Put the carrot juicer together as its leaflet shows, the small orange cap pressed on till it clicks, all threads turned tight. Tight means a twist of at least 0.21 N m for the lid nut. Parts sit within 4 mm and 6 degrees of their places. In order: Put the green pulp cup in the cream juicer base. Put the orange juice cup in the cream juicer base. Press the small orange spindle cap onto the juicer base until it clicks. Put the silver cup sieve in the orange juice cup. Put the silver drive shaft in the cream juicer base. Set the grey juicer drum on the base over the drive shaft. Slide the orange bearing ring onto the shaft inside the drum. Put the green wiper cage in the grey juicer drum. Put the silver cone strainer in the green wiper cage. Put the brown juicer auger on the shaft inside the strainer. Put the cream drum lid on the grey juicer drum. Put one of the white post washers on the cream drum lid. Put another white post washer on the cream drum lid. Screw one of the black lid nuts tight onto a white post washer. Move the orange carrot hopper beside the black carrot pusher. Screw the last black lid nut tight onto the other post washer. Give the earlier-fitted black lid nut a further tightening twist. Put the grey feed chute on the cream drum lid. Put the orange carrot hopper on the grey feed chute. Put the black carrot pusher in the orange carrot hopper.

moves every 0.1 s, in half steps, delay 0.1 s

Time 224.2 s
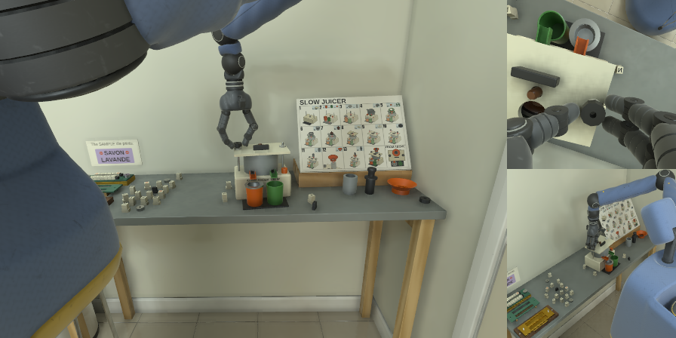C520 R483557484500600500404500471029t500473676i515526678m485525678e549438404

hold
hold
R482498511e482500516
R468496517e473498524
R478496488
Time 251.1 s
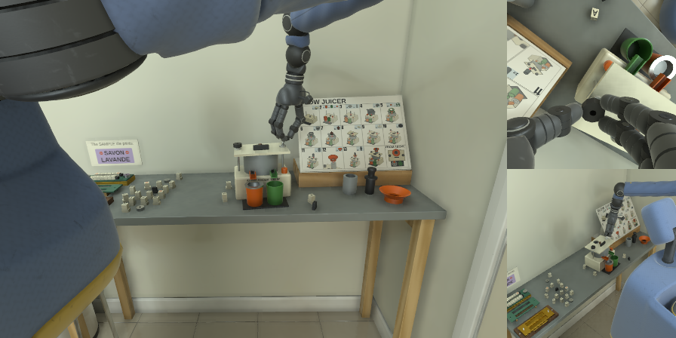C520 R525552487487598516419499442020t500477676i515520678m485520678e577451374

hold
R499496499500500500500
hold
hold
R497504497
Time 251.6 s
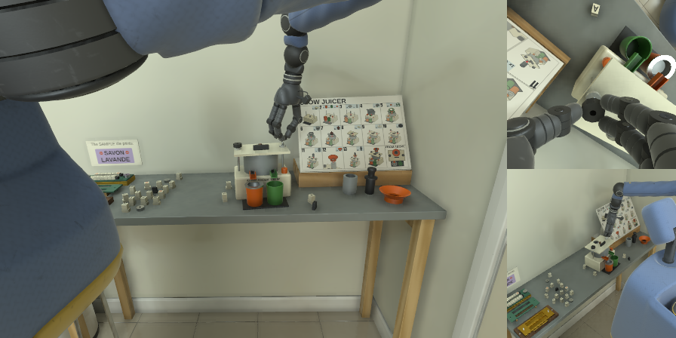C520 R524552488486598516420499440021t500477676i515520678m485520678e577451375

R498510496501498501500
R498514496
R497512497
hold
hold
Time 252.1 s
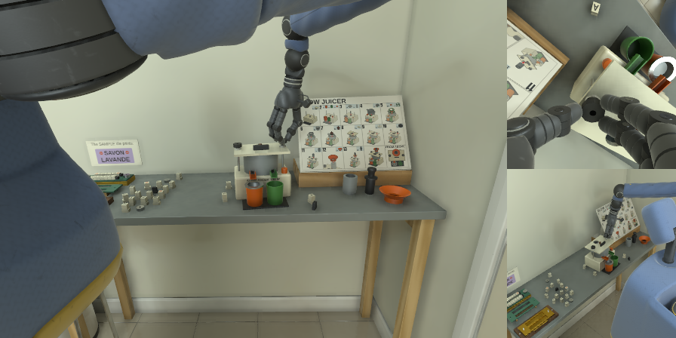C520 R524555488486598516421498439020t500477676i515520677m485520678e578453375

Rt500513496i500491498m500489497
Rt500515495i500490497m500488496
R497498497501504499500t500517494i500489497m500487496
R497498497503526500500i500489496
R494498497501548501500
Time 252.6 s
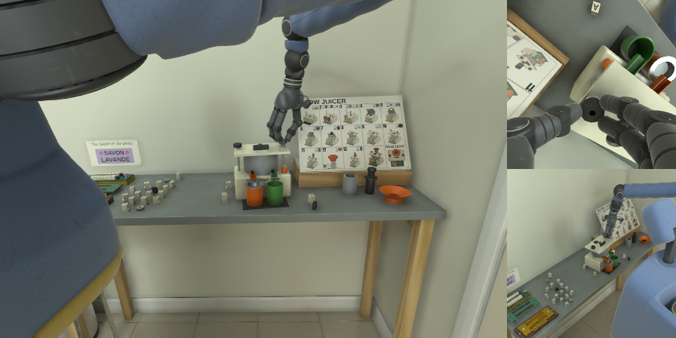C520 R524555488486598516420499440020t500477676i515519677m485519678e578453375

R493498496501560501500
R493498496500556500500t500513495i500492497m500490496e499504504
R494498497500536500500t500504499i500497499m500497499
R496498499500514500500t500499500i500501500m500501500
R496498499t500498500i500502500m500503500
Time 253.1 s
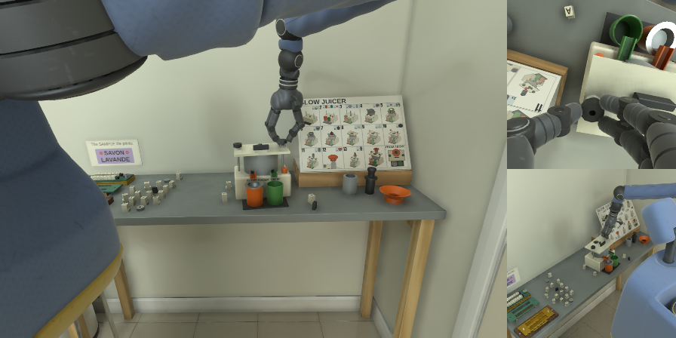C520 R524555487494597522402499478021t500476676i515519677m485520678e578455374

Rt500498500i500504500m500504500
Ri500503500m500503500
hold
Rt500499499
R499496499499500499500
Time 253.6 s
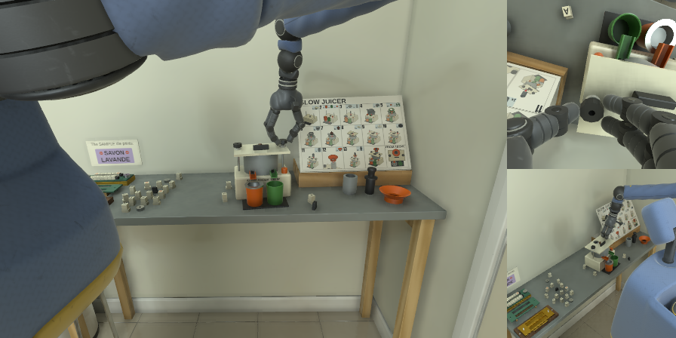C520 R523555487494597522402499479028t500473677i515523678m485524678e578455374

R497498500489500498500
R496500504479500494500t500501500i500501500m500502500e455468561
R493502507470500491500i500502500e434448581
R493500507473500491500t500501501e428444578
R496498502481500494500t500500501
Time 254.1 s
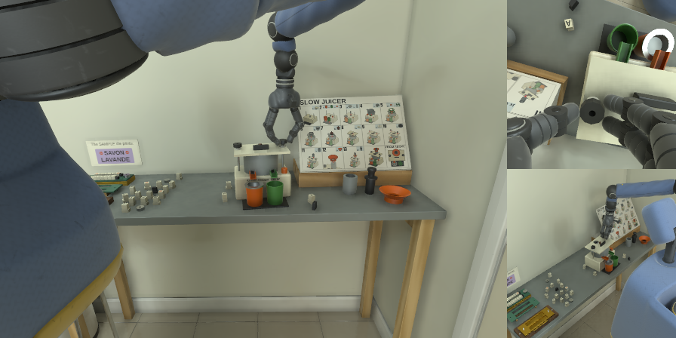C520 R523556488498600506402499479029t500473676i515524678m485525678e570448384

hold
hold
hold
R484496512
R468496520
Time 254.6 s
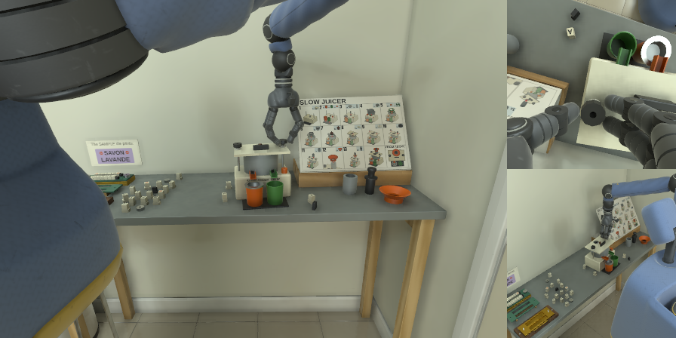C520 R523556488500600501402500479030t500473677i515525678m485526678e565444390

R477496490
R501496452t500502499
R529498451t500506498
R539498484t500508498e512504487
R523498532t500504499
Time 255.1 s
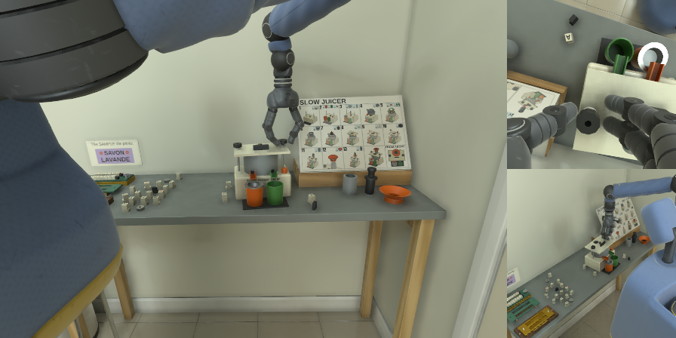C520 R524556484500600501402500479031t500472677i515525678m485526678e567444387

R494498560499500499500t500501500m500497499
R468500544t500499500m500492498
R457498509
R473496462i500495499m500499500
R502494436i500499500
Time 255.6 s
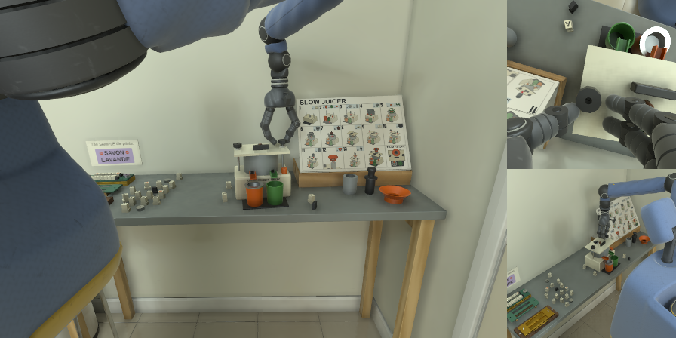C520 R520557491500600500402500479031t500472677i515526678m485525678e561444394

R528496449e530502462
R536496490t500506499
R520496537
R494500560t500501500
R468500544m500492498
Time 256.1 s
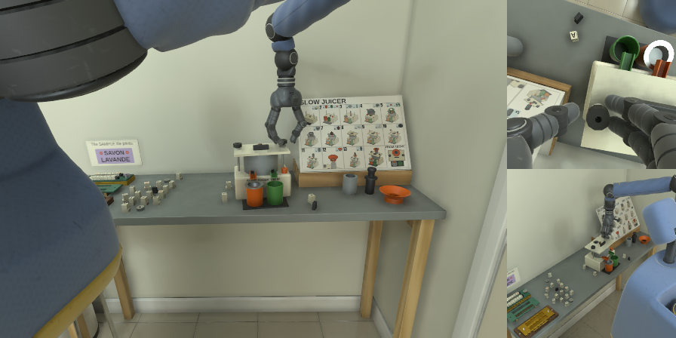C520 R525556488500600500402500479032t500474676i515527678m485531679e565444389

R458498507t500499500m500496499
R476496461i500496499m500499500
R502494436e532500459
R526496451t500504499i500499500e528502463
R536496490t500506499
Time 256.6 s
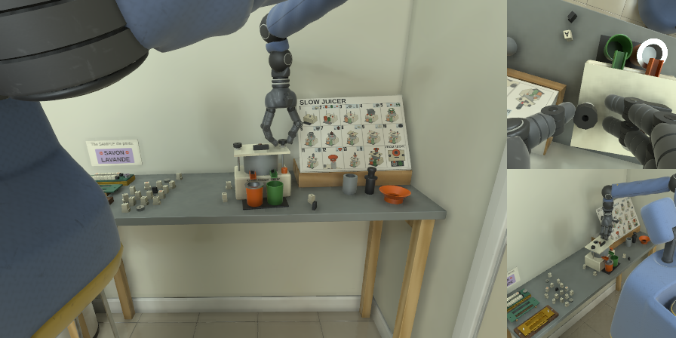C520 R522556484500600501402501479034t500469677i515526678m485525678e565444389

R521498536t500503500
R496500561t500501500
R468500544m500492498
R458498507m500496499
R474496460m500499500e513498482
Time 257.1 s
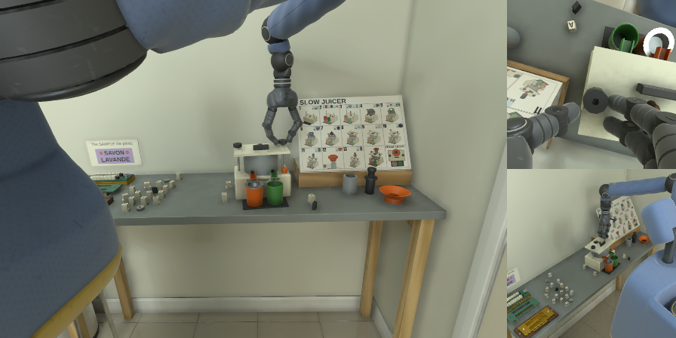C520 R522557492500600500402500479030t500473676i515527678m485525678e562444394

R500494438
R526496451
R536496490t500506499
R521498536
R496500561t500501500
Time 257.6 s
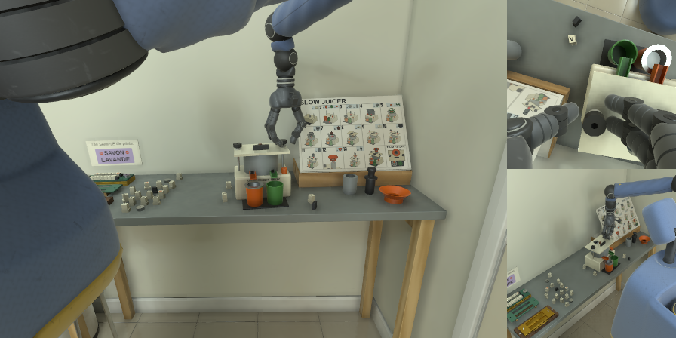C520 R526556485500600501402500479033t500473677i515526678m485531679e567444387

R468500544t500499500m500492498
R458498507t500499500m500496499e484500521
R476496461i500496499m500499500e512496484
R500492438
R526496451m500501500
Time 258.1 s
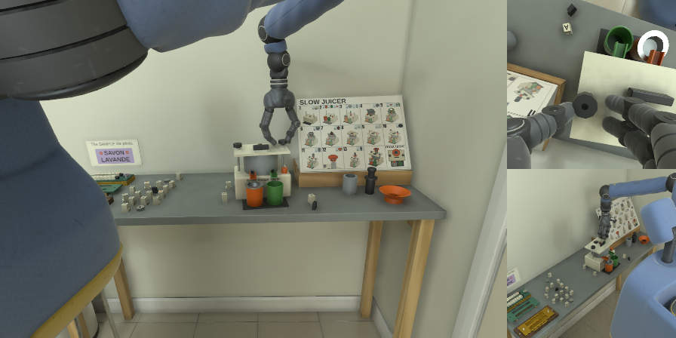C520 R521557488501600500402501479035t500468678i515526678m485525678e563444392

R536496490t500506499
R521498536
R496500561t500501500
R468500544m500492498
R458498507m500496499e484498518
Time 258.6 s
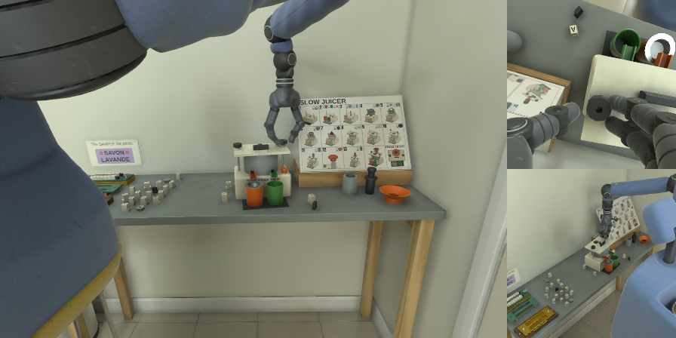C520 R524557491500600500402500479033t500474677i515531679m485528678e563445392

R474496460m500499500e511498485
R500494438e532502459
R526496451e531508463
R536496490t500506498e512508487
R521498536e484506526
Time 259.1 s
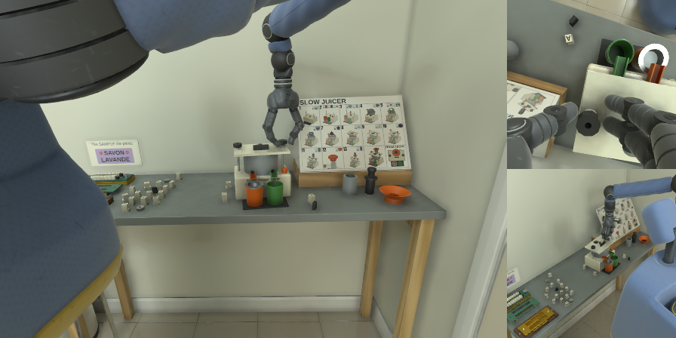C520 R524556484500600501402500479031t500472677i515525678m485526678e567444387

R494500560t500501500
R468500544t500499500m500492498
R458498507m500496499
R474496463m500499500
R500494438
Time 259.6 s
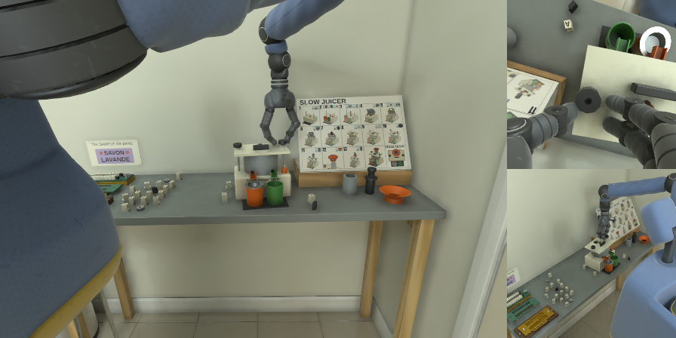C520 R520557491500600500402500479032t500471677i515526678m485525678e562444394

R526496451t500505499
R538496488t500507499e511502485
R521498536t500503500
R496500561
R468500544t500499500m500492498
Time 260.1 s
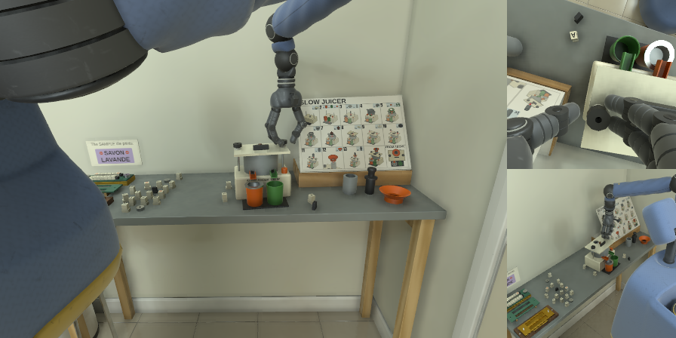C520 R525556488500600500402500479032t500474677i515526678m485531679e565444389

R458498507m500496499
R474496460m500499500
R500494438
R526496451
R536496490t500506499e511504488
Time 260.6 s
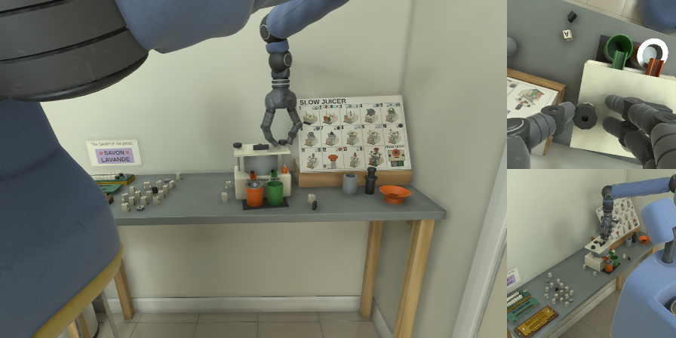C520 R522557484500600501402501479034t500469677i515526678m485525678e565444389

R521498536e483502525
R498500558t500501500e465504547
R483502530m500492498
R484498491m500496499
R492496473i500494499m500499500
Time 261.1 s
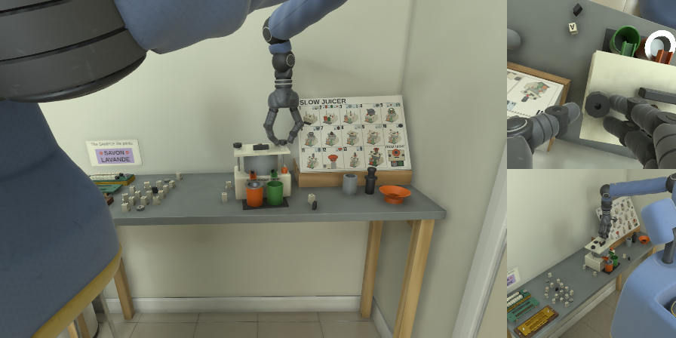C520 R524557491500600500402500479031t500474677i515529679m485525678e563445392

hold
Ri500499500
hold
Ri500501500
hold
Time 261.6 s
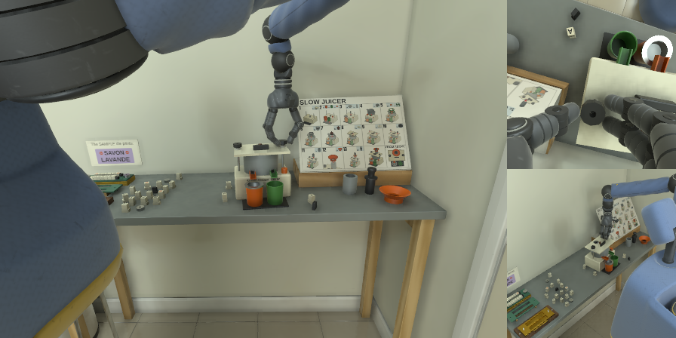C520 R523557488500600500402500479029t500473677i515525678m485525678e564445390

R490496505
R475494518
R472496507
R487496467e505482486
R513496450e517470464
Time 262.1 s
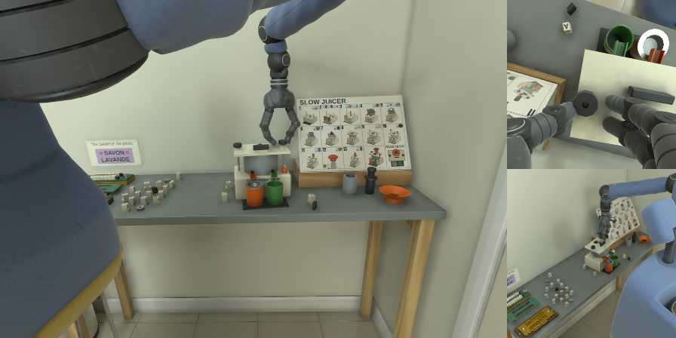C520 R520557490500600500402501479034t500469678i515526678m485525678e562445393

R535496465499502501500t500507498e516484471
R533496508t500506498e496504507
R511498551t500502500e472506539
R481500556t500500501
R457500529m500494498
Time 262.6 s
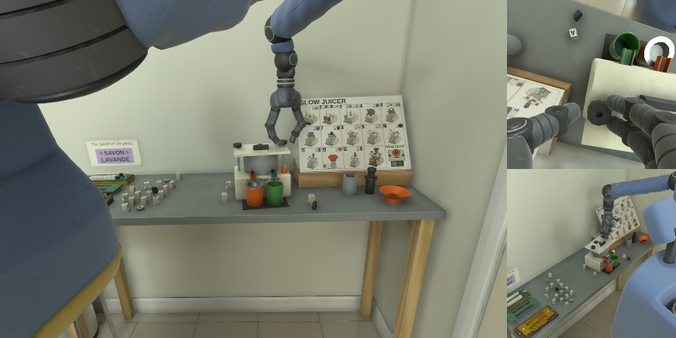C520 R525557490499600499402499479033t500474676i515531679m485528679e562440391

R463498485501500499500t500499500i500494499m500498499
R486494444
R514492440i500499500m500501500
R534496466t500507498
R530496514t500506498
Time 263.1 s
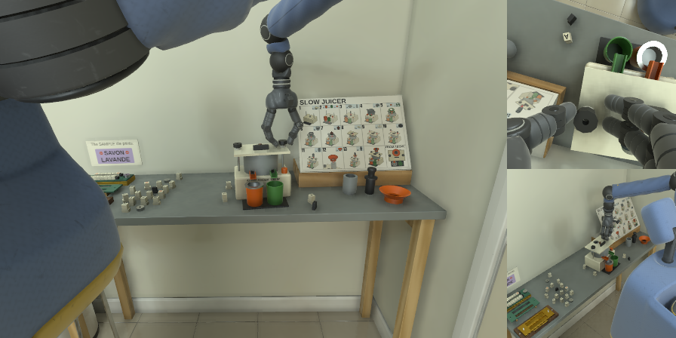C520 R523557484500600500402500479032t500471677i515525678m485525678e564440389

R509500555t500501500e471504541
R481500556m500494499
R460500526m500494499
R464498483i500494499m500498500
R486494444
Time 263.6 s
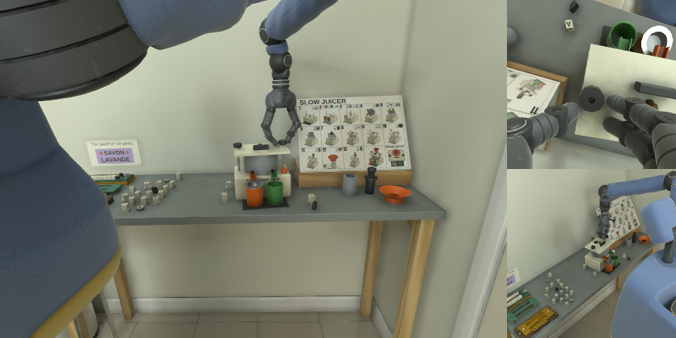C520 R521557492500600499402500480031t500473677i515527678m485525678e559441394

R516492441i500499499
R534496466t500507498e523504472
R530498514i500501500e496504507
R508500553t500501500e471506541
R481500556
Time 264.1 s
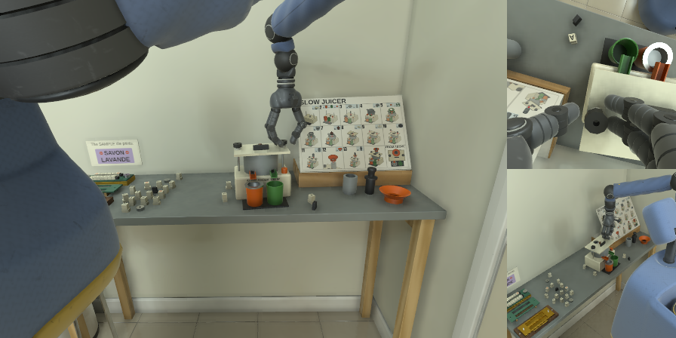C520 R526557487500600500402500479032t500474676i515525678m485531679e564440388

R459498527i500498500m500494498
R464496483i500494499m500498500
R486494444
R516494441i500499499m500501500
R535496467t500507498e522504474
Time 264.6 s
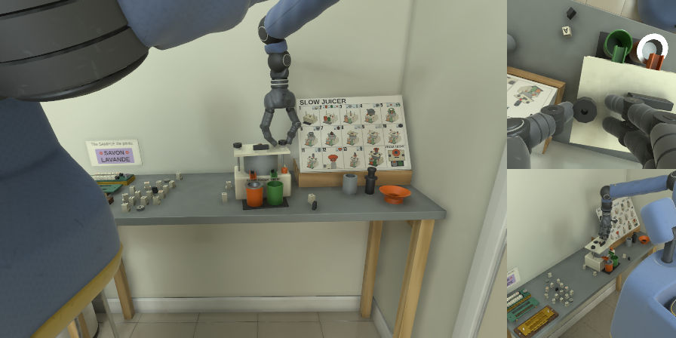C520 R521557486500600500402500480035t500468678i515525678m485525678e562440391

R530498514i500501500
R508500553t500501500
R481500556m500494499
R459498527m500494499
R464496483i500494499m500498500
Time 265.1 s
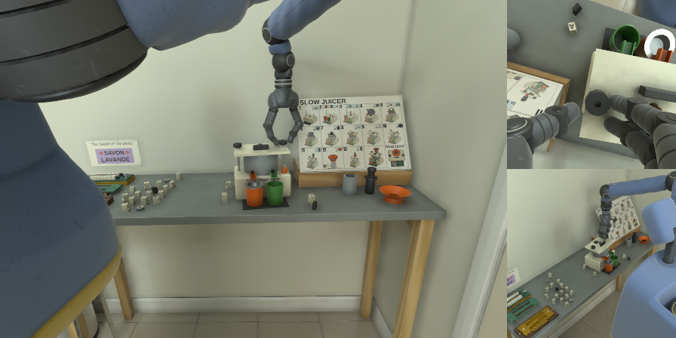C520 R523557492500600499402500479032t500473677i515529679m485526678e560441393

R486494444e525496466
R516494441i500499500
R534496466t500506498
R530498514t500505498
R508500553t500501499
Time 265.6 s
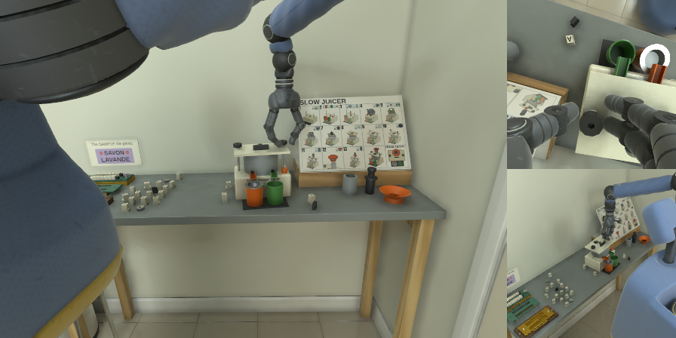C520 R525557484500600500402500479032t500473677i515525678m485529679e565440388

R481500556
R459498527m500494499
R464496483i500495499m500498500
R486494444e525496466
R516494441t500501500m500501500
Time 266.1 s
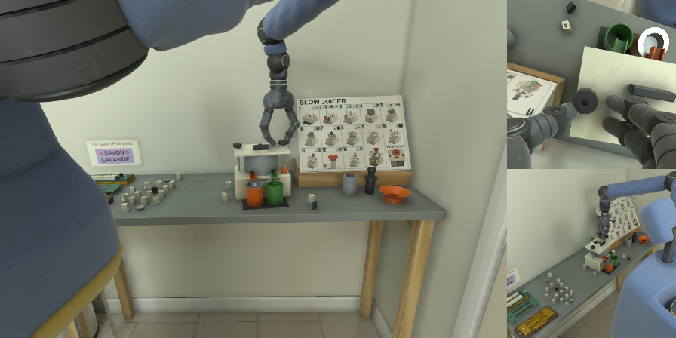C520 R520557490500600500402500480034t500469677i515526678m485525678e560441394

R534498466t500507499
R530498514
R509500552t500501500
R481500556m500494499
R459498527m500494498
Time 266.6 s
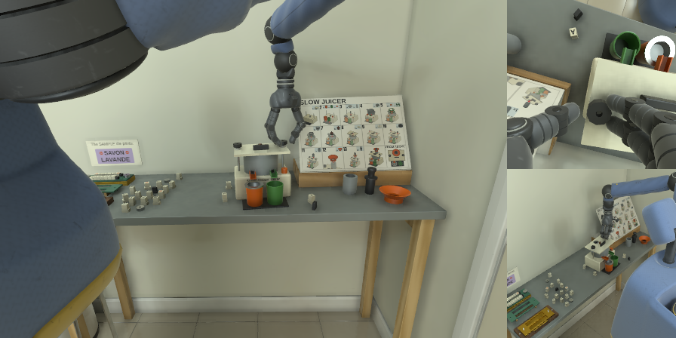C520 R525557490500600499402499479033t500473676i515530679m485528679e563441391

R464496483m500498499e497494500
R486494444
R516494441
R534498469t500507499
R530498514t500505499
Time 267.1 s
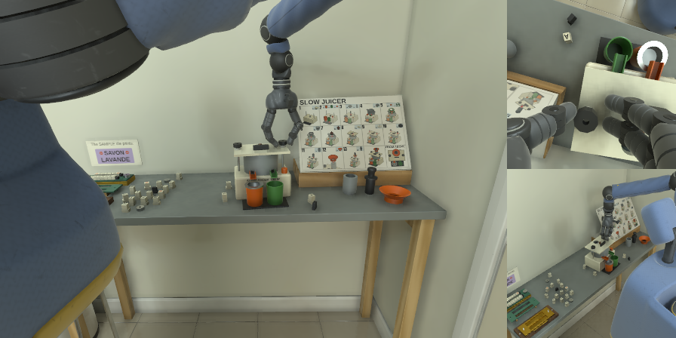C520 R523557484500600500402500479032t500471677i515526678m485525678e564440389

R509500552t500501500
R481500553
R459498527m500494499
R464496483m500498500e499498501
R486494444e524496468
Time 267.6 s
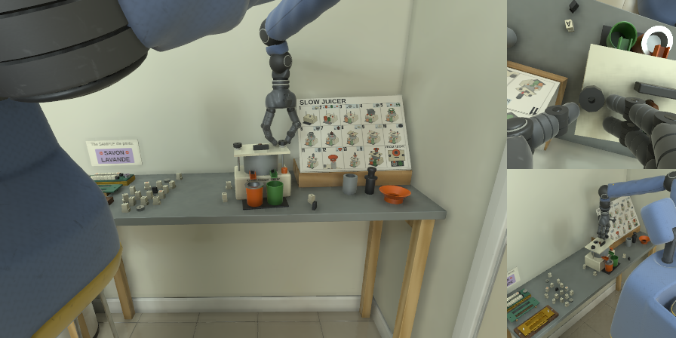C520 R521558492500600499402500480030t500473677i515527678m485525678e560442394

R508494447m500501500
R514498488t500507498
R511496521t500506498
R502500521t500504499
hold
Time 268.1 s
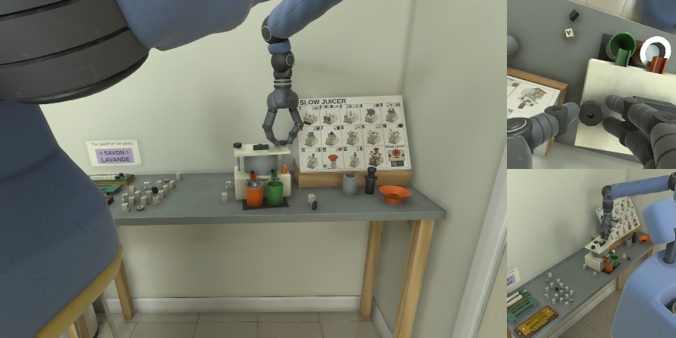C520 R523557488500600500402500479030t500473676i515526678m485526678e563441391

hold
R500494494
hold
hold
Rt500500499
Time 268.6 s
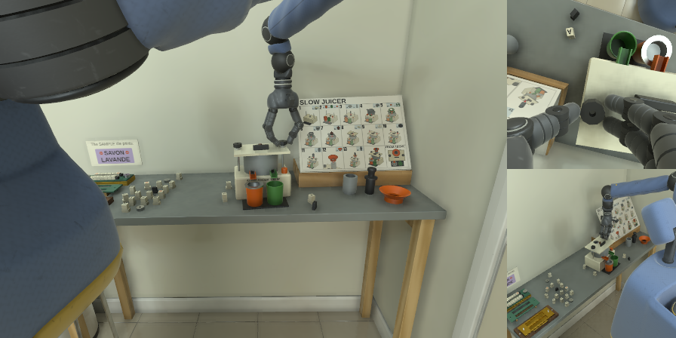C520 R523557488500600500402500480029t500474676i515526678m485526678e562441391

R497496497
Rt500499500
hold
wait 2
R499496499t500503500i500495500m500497500
Rt500504500m500496500
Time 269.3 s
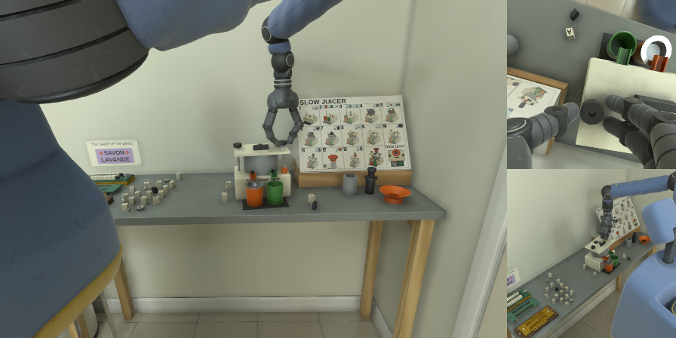C520 R523557488500600500402500480030t500473676i515526678m485526678e563441391

Rt500504500i500495500
Rt500499500i500495500m500496500
Ri500498500m500499500
Rt500508498i500494498m500495499
R499498499t500516495i500489496m500490497
Rt500521492i500484494m500485495
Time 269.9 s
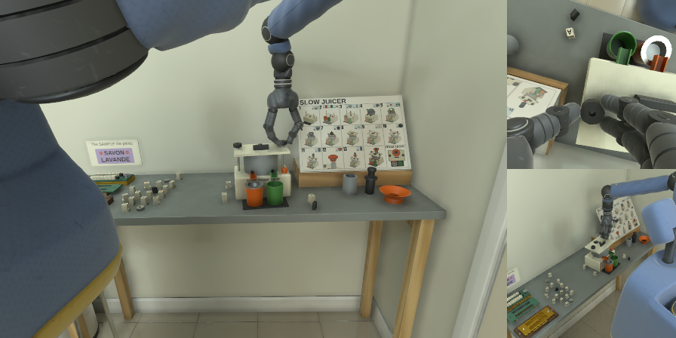C520 R523557488500600500402500480022t500476676i515520678m485522678e563441391

R497496497500506500500
R497498497500536500500t500519492i500483493m500484494
R497498497501570499500e508520500
R498496496501590499500i500484494
R497496497500594500500e509526502
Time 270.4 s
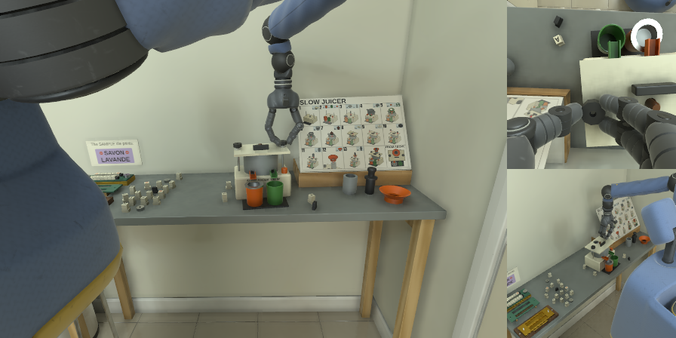C520 R523557488500600500401500513019t500478676i515519678m485520677e564443391

R497498497501592501500
R496498496501592501500e501506501
R496496496500592500500e494492503
R496496496500592500500e496498504
R496496496500592500500
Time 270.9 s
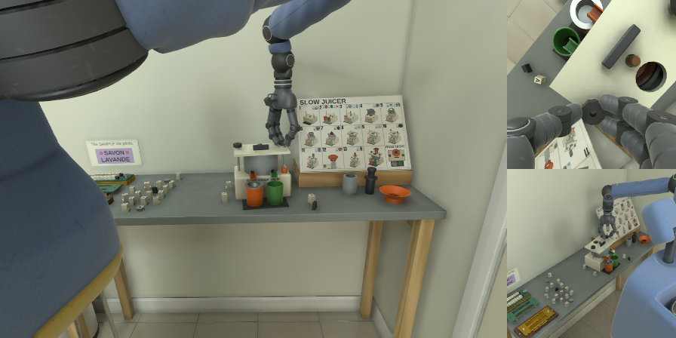C520 R523557488500600500443500582019t500478676i515519678m485520677e565445390

R496496496500592500500e497498503
R496496496500592500500e494492503
R494496497500586500500
R496496496500554500500
R497496497500520500500
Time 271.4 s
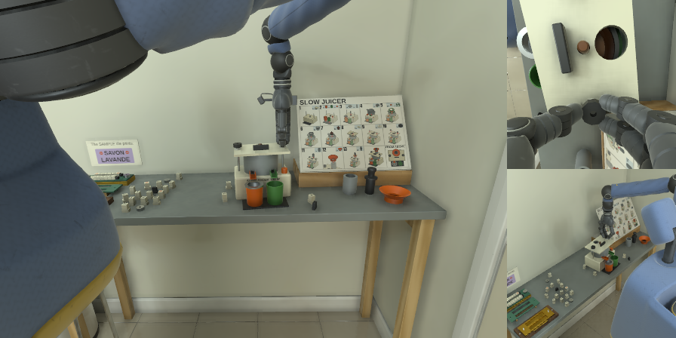C520 R523557487500600500519500598019t500478676i515519678m485520677e565445390

hold
R497496497500500500500
Rt500514495i500488496m500489496
Rt500505499i500496499m500496499
Rt500499500i500501500m500501500
Rt500498500i500502500m500502500
R497496497t500497500i500503500m500503500
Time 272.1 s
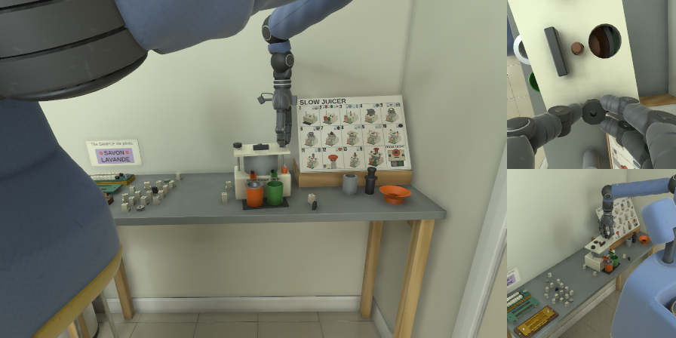C520 R523557487500600500523500597022t500477676i515521678m485522678e565446390

Rt500496500i500504500m500503500
Rt500495500i500507499m500505500
Rm500505500
Ri500504500m500503500
Ri500501500m500501500
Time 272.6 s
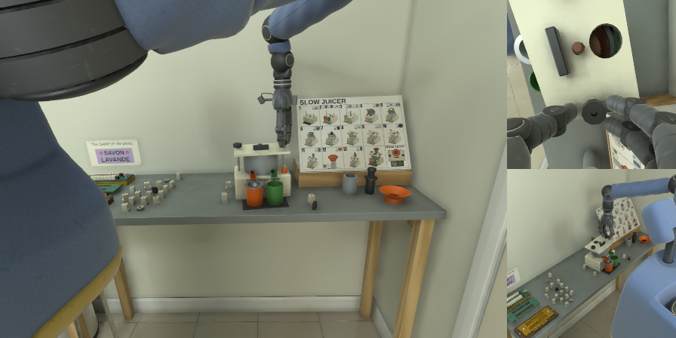C520 R523557487500600500522500597034t500471676i515528678m485528678e565446390

R497496497500494500500
R499496499500460500500e493492505
R499498499500422500500
R499496499499402499500e488482508
R501498499499398499500
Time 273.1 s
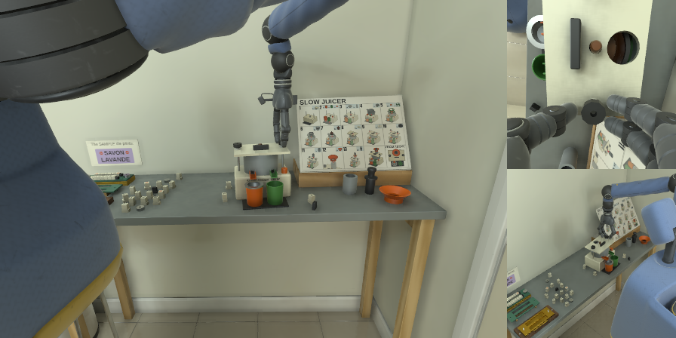C520 R523557487500600500485500599035t500471676i515528678m485528678e564444390

R500496500500398500500e487478505
R500498500500398500500
R499496499500400500500e486480506
R499496499500400500500
R497496500500398500500e483476506
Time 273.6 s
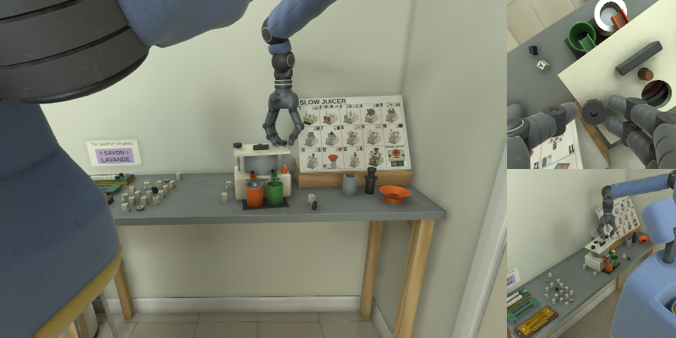C520 R524557488500600500413500549035t500471676i515528678m485528678e561438391

R497496500500398500500
R496494502500400500500
R497498500500400500500e482478508
R497496500501400499500
R496496499501406499500t500503500i500497500m500496500
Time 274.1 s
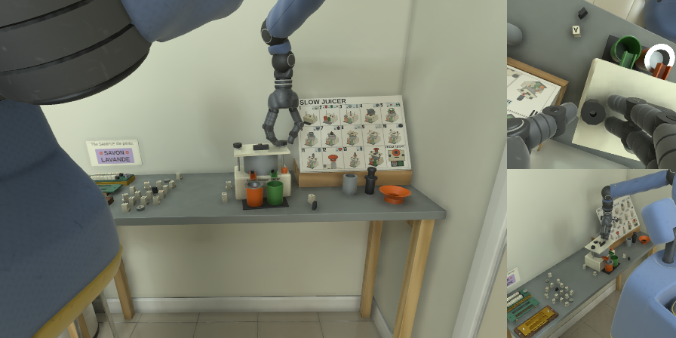C520 R524557488500600499408500460035t500471676i515528678m485528678e557431391

R496496499500438500500t500504500i500496500m500495500e486486506
Ri500496500
Rt500504500i500496500m500495500
Rt500504500i500496500m500495500
Rt500499500i500496500
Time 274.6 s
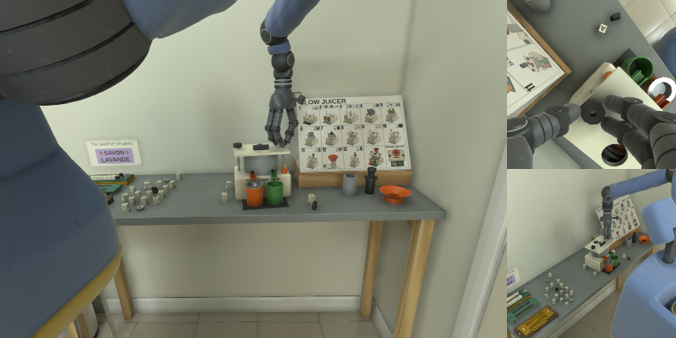C520 R523557488500600500429500430025t500475676i515524678m485523678e554426392

Ri500496500m500501500
Rt500503499i500499499m500497499
Rt500512497i500493498m500491497
Rt500516495i500490496m500488496
R499498499500506500500
R497498497500534500500m500488496e530554500
R497496497500566500500i500490497e545582498
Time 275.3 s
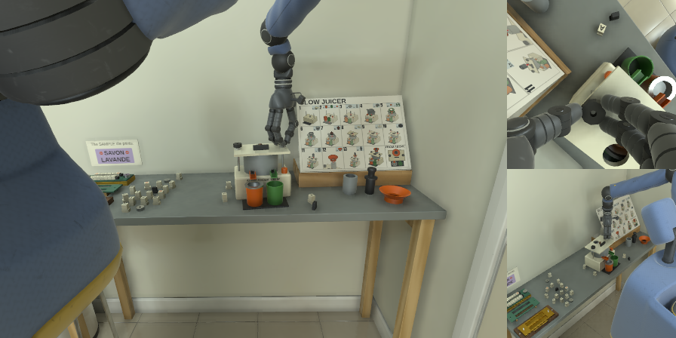C520 R523557488500600500426500433021t500477676i515521677m485521678e554426392

R498498496500584500500t500514495i500490497
R498496496500588500500t500516494i500488496m500486495
R497496497501588499500t500517494m500485495e506516503
R497498497500588500500t500518493i500487495
R497496497500588500500i500486495m500484494e504518504
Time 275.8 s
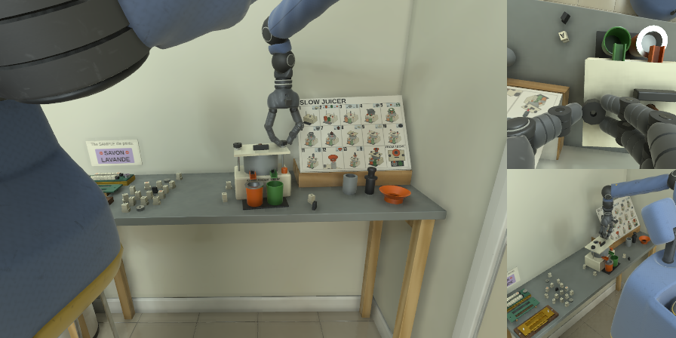C520 R524557488500600500400500501020t500477676i515520677m485521678e562439391

R498498496500582500500t500517493i500489496m500485495
R497496497500552500500t500518493i500488496m500483494
R499496499500520500500
hold
R499496499
